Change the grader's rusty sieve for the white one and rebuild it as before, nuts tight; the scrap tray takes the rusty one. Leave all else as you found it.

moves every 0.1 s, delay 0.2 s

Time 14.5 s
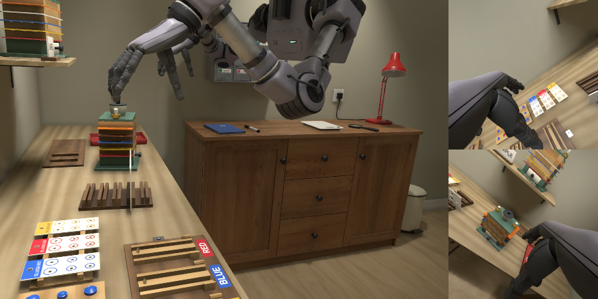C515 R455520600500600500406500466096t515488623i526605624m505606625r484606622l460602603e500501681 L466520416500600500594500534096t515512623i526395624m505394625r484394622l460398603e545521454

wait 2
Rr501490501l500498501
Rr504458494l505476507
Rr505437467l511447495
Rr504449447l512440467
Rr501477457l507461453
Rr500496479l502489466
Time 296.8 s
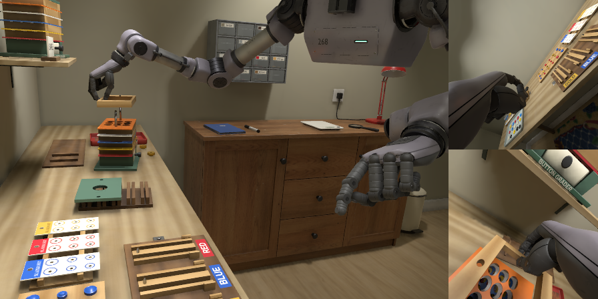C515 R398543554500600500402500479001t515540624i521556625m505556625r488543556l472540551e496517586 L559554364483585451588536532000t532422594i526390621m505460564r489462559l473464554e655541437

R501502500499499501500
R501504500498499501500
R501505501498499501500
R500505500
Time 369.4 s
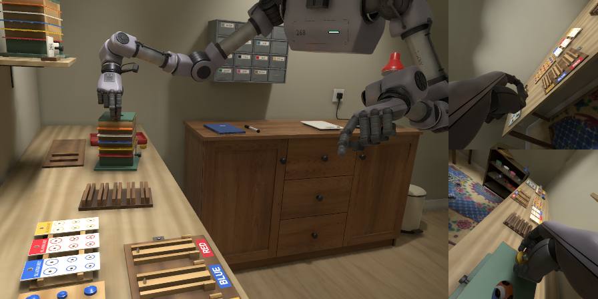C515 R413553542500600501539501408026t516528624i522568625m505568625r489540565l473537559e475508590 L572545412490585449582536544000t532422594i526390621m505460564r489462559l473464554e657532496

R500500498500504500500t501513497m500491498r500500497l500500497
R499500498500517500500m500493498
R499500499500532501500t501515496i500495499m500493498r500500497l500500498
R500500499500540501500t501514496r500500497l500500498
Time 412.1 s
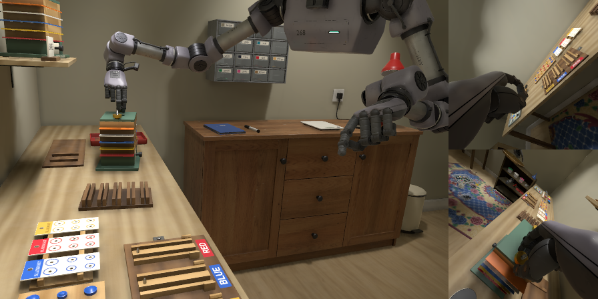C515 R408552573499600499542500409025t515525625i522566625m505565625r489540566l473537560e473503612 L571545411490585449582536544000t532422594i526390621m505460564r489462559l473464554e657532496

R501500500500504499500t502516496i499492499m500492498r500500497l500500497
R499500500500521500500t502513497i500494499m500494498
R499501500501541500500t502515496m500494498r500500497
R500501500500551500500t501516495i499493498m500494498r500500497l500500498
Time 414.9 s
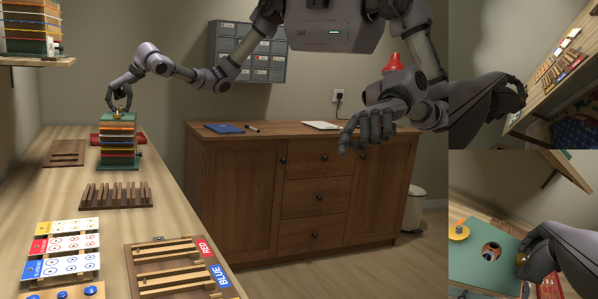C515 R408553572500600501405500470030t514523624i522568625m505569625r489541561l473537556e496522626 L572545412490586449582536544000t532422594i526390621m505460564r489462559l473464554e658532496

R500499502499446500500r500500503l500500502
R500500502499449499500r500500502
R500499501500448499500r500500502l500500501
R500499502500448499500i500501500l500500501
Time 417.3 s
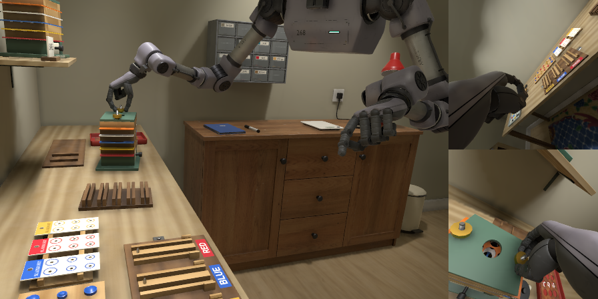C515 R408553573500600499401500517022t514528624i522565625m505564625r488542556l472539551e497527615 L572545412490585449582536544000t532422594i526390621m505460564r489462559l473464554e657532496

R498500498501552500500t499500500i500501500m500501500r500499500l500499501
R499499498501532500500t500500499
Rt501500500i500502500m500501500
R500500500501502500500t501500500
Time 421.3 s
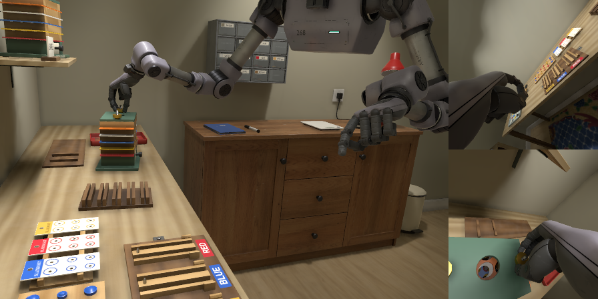C515 R407553572499600498426500567021t513528624i522563625m505565625r488542556l472540551e495528598 L572545412490585449582536544000t532422594i526390621m505460564r489462559l473464554e657532496

hold
R500500500t506517495
hold
R500500500500490500500t503509498i500497499m500495499
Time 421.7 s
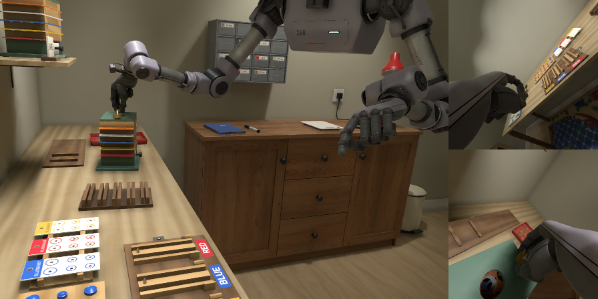C515 R407553572500600500435500576021t514528624i522563625m505566625r488543556l472540551e493526591 L572545412490585449582536544000t532422594i526390621m505460564r489462559l473464554e657532496

R500500500500469500500t500501500i500499500m500499500
R501500500500452500500t499499500i500501500m500501500
R501500500500446500500
R501500501500445500500t498499500i500501500m500502500
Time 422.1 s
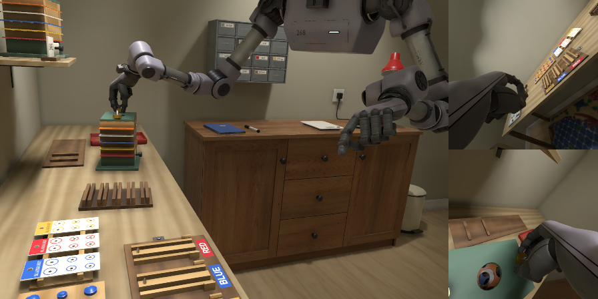C515 R407553572500600500410500544023t515527624i522563625m505566625r488543556l472540551e496528603 L572545411490585449582536544000t532422594i526390621m505460564r489462559l473464554e657532496

R501500501500444500500i500501500
R502500501500444500500t499499499i500503500m500502500
R502500501499445499500i500502500m500501500
R501500502499446499500
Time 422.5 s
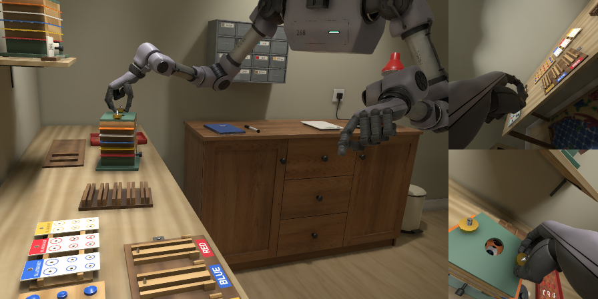C515 R408553572500600501407500463027t514525624i522565625m505568625r488543556l472540551e495519630 L572545412490586449582536544000t532422594i526390621m505460564r489462559l473464554e658532496

R500499502499448500500
R500500502499449500500i500502500r500499502l500499501
R499500502499449499500
R499499502500447499500t502501501i500499500m500498500r500497510l501498508
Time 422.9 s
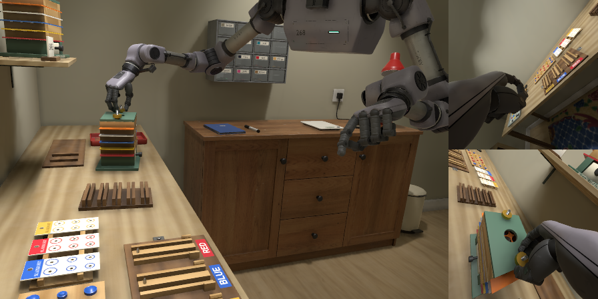C515 R408553573499600501460501408029t513524623i522567625m505569625r488543556l472540551e486506637 L572545412490585449582536544000t532422594i526390621m505460564r489462559l473464554e657532496

R500499501500445499500t502503501i500497500m500495500
R501499500500450499500t501504501i500501500r500499507
R502499499500470499500t500505500m500501500
Rt500504499i500498500m500499499
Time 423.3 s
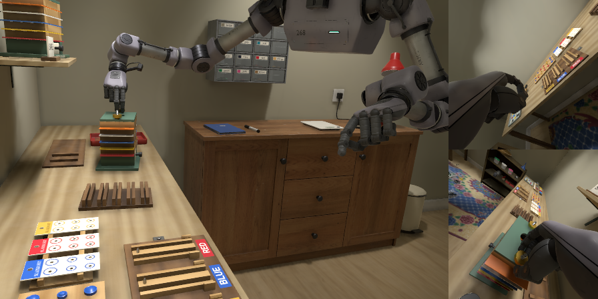C515 R408552573499600499540500408026t515526625i522568625m505565625r489540566l473538559e474504615 L572545411490585449582536544000t532422594i526390621m505460564r489462559l473464554e657532496

R501501501501500499500t501511497i499494499m500496498r500500498l500500498
R501501500501506500500t502516495i499491498m500492497r500500497
R500500499501520500500t503517495i499492498m500492497l500500497
R500500500500533500500t503518495r500500497
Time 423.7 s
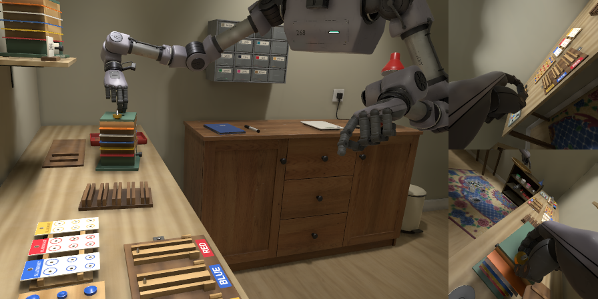C515 R408553573499600500540500409023t514528624i522565625m505565624r489540564l473538558e473504612 L572545412490585449582536544000t532422594i526390621m505460564r489462559l473464554e657532496

R501500499499540500500t504517495r500500497l500500498
R500500499499543500500l500500498
R500500498499543500500t506517495m500492498r500500497l500500498
R500500498499539501500
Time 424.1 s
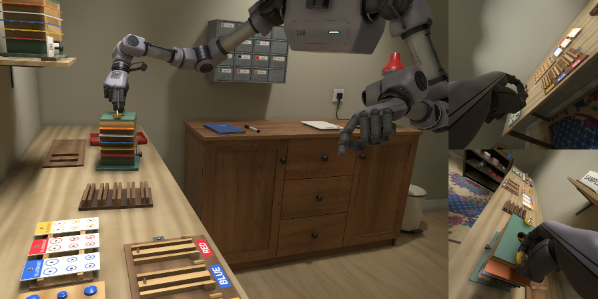C515 R408553573500600501486501401022t512528624i522565625m505565624r489540561l473538555e482506631 L572545412490586449582536544000t532422594i526390621m505460564r489462559l473464554e657532496

R500499498499523501500r500501497l500501498
hold
hold
Ri500497499m500491497r500501499l500501498
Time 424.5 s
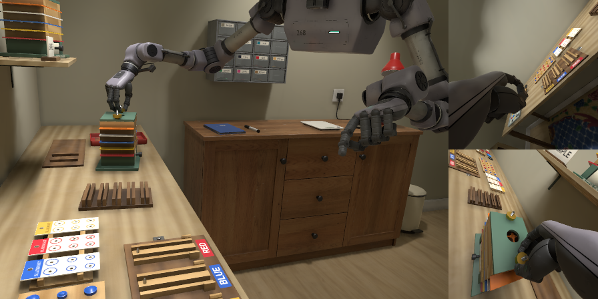C515 R409553572500600500452500413021t514528624i522563624m505565625r488541557l473539553e487506638 L572545412490585449582536544000t532422594i526390621m505460564r489462559l473464554e657532496

R498500500500504500500
R498500499500520500500
R498500499500536500500i500496499r500501499l500501499
R498500499500542500500
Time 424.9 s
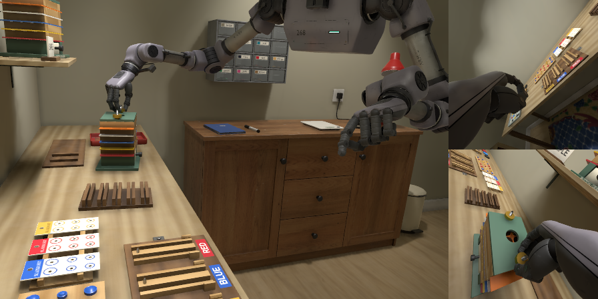C515 R409553572500600500436500423021t514528624i522563624m505565625r488542557l472540551e489507639 L572545412490585449582536544000t532422594i526390621m505460564r489462559l473464554e657532496

R498500499500544500500
R498500500500543500500
R498500500501540500500
R498500500501525500500
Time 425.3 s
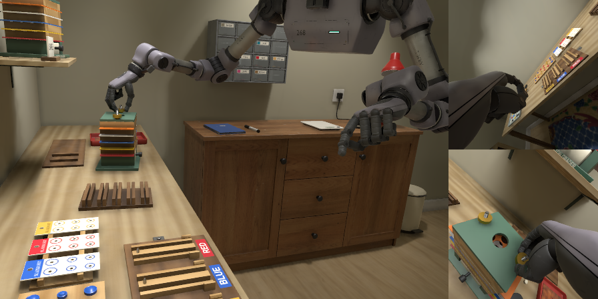C515 R408553572500600499403500476021t513528624i522563624m505566626r488543556l472540550e495519630 L572545412490585449582536544000t532422594i526390621m505460564r489462559l473464554e657532496

hold
R499500501501502500500i500498499m500489495
hold
hold
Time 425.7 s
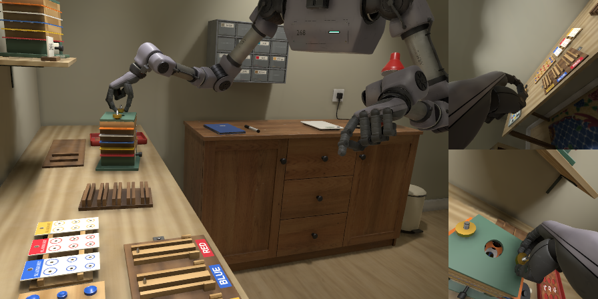C515 R408553572499600499401499490022t513528624i522562624m505566626r488543556l472540550e497523623 L572545412490585449582536544000t532422594i526390621m505460564r489462559l473464554e657532496

R498500501501519500500
R498500501501537500500
R498500498500543500500t505518495i500495499m500493497
R498500498500543500500
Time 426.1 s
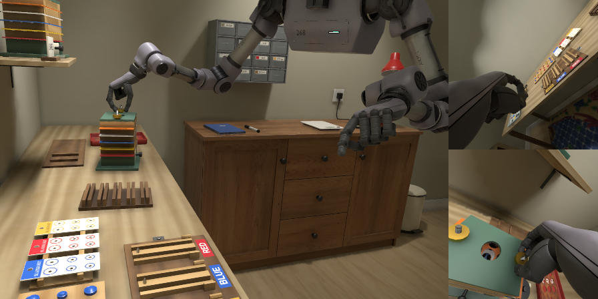C515 R408553573499600500401500516022t512527624i522564624m505564624r488543556l472540550e497527614 L572545412490585449582536544000t532422594i526390621m505460564r489462559l473464554e657532496

R498500499500544500500t509518495
R499500500501541499500
R500500501501525499500
R501500500501509500500i500498499m500489496
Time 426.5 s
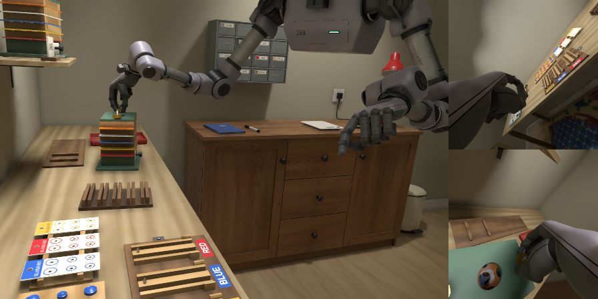C515 R407552572500600499433500574022t514528624i522562624m505567625r488543556l472540550e494527593 L572545411490585449582536544000t532422594i526390621m505460564r489462559l473464554e657532496

hold
Rt499514496i500497499m500487495
Rt498510498m500490497
Rt499503499i500499500m500496499
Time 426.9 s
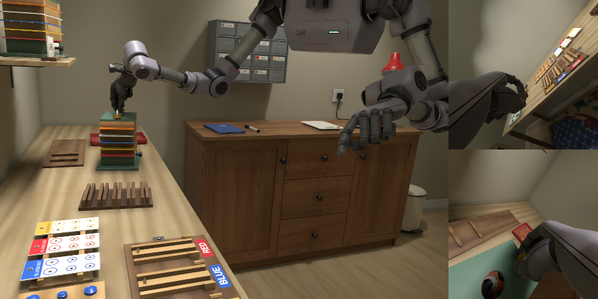C515 R407552572499600500435500576020t518530624i522562624m505567625r488543556l472540550e493526591 L571545411490585449582536544000t532422594i526390621m505460564r489462559l473464554e657532496

Rt501500500i500501500m500501500
R502501502t501500500
Rt500500499i500501500m500501500
Rt499499500i500501500
Rt499497500i500503500m500503500
Rt498493500i501508500m500505499r500499503l500499503
Rt496491500i501509501m500504500r500498506l501498505
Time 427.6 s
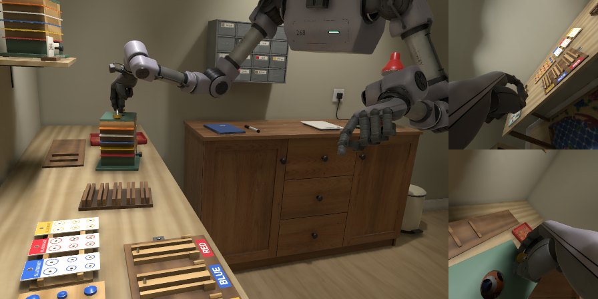C515 R407552572499600500436500577024t519528624i522565624m505569625r488543556l472540550e493526591 L572545412490585449582536544000t532422594i526390621m505460564r489462559l473464554e657532496

Rt496493500r500497507l501497506
R500497500t497501501i500500501m500499501r500499507l500498507
R500484502500498500500t499505501i500496500m500495500
R501473505500494500500i500495500
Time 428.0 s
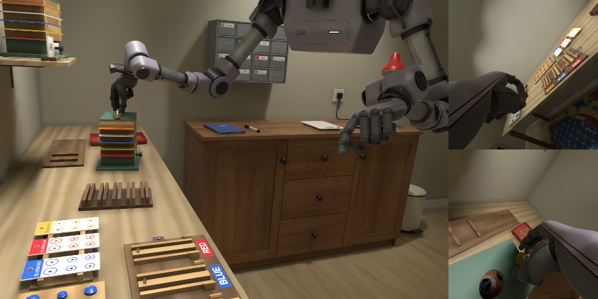C515 R407553572499600500435500576038t516520624i523573625m505573625r489540562l473538556e493526591 L572545412490585449582536544000t532422594i526390621m505460564r489462559l473464554e657532496

R503480510500489500500t500505499m500497499l500501500
R505493515500485500500t500501500i500499500m500499500
R506501516500483499500
R503503515500482499500
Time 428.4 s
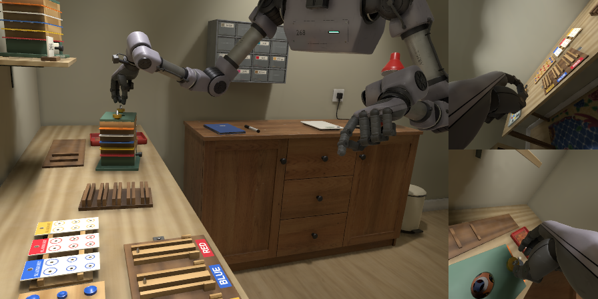C515 R409545576499600500425499566027t515527624i522568625m505568625r489540566l473538559e493526601 L572545412490585449582536544000t532422594i526390621m505460564r489462559l473464554e657532496

R499506514500482500500
R497511513500482500500
R494515511500483500500
R491517510499483500500
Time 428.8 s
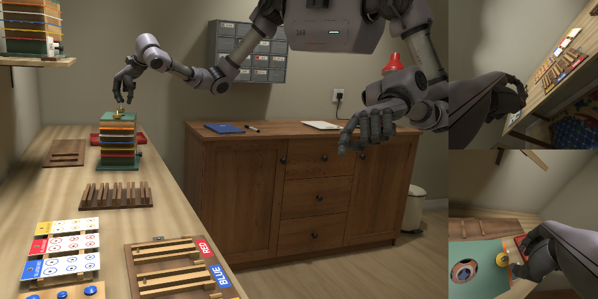C515 R409547582500600500411500546028t515525625i522569625m505568625r489540566l473538559e495524618 L572545412490586449582536544000t532422594i526390621m505460564r489462559l473464554e657532496

R489520509499483500500
R487523509500482500500
R485525508500482500500
R483526508499482501500
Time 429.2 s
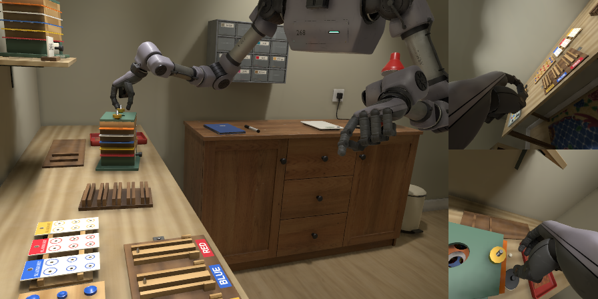C515 R405556587500600500402500518028t515525625i522569625m505568625r489540566l473538559e496520629 L572545412490585449582536544000t532422594i526390621m505460564r489462559l473464554e657532496

R483526508499482501500
R484526508500483500500
R483526507500483500500
R484526506500483501500
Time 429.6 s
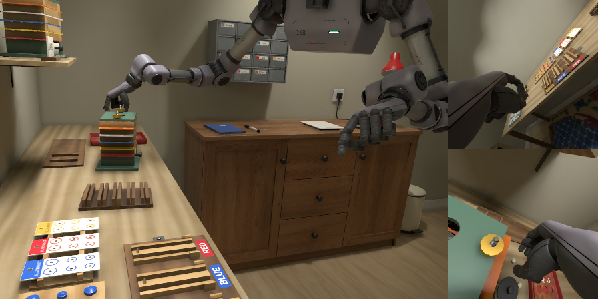C515 R398566590500600500400500493028t515525625i522569625m505568625r489540566l473538559e495519631 L572545412490585449582536544000t532422594i526390621m505460564r489462559l473464554e657532496

R485525507500483501500
R486524507500484500500
R486522507500485500500
R487521506500486500500
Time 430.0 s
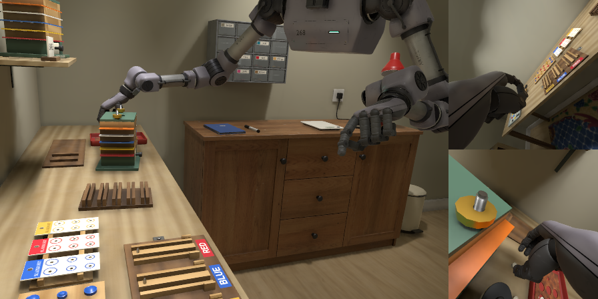C515 R391578593500600500406500466028t515525625i522569625m505568625r489540566l473538559e491518626 L572545412490585449582536544000t532422594i526390621m505460564r489462559l473464554e657532496

R490522504500489500500
R494521502500493501500
R498514501500496501500
hold
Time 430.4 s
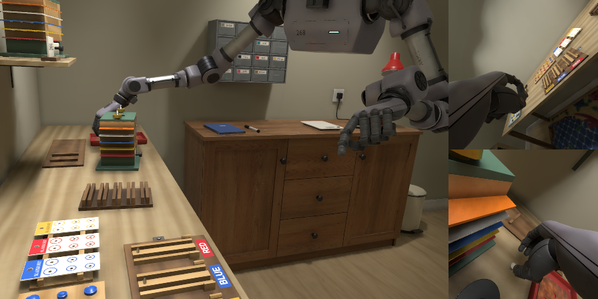C515 R387587595500600500412500452028t515525625i522569625m505568625r489540566l473538559e484515616 L572545412490585449582536544000t532422594i526390621m505460564r489462559l473464554e657532496

hold
hold
R500508501501501499500
R500516503
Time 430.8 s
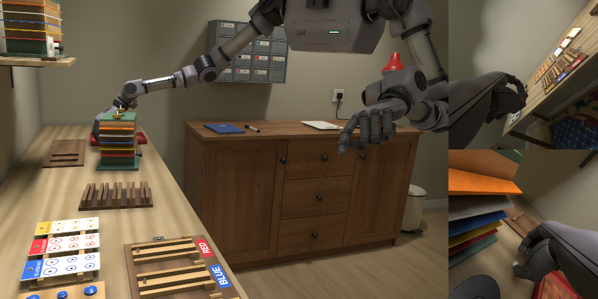C515 R386589596499600500414499450028t515525625i522569625m505568625r489540566l473538559e483515615 L572545412490585449582536544000t532422594i526390621m505460564r489462559l473464554e657532496

R500517502
R501514501
R501507500
hold
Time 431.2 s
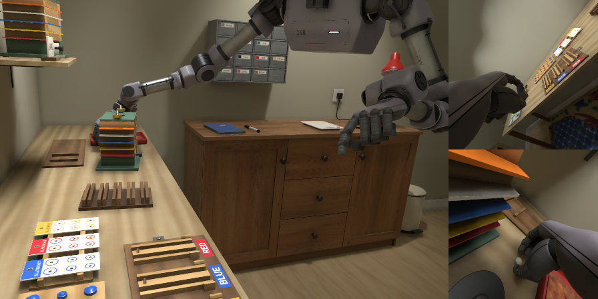C515 R386595596500600500413500450028t515525625i522569625m505568625r489540566l473538559e480513609 L572545412490585449582536544000t532422594i526390621m505460564r489462559l473464554e657532496

hold
Rt500502500i500499500m500498500
Rt500506500i500495500m500495500
Rm500495500
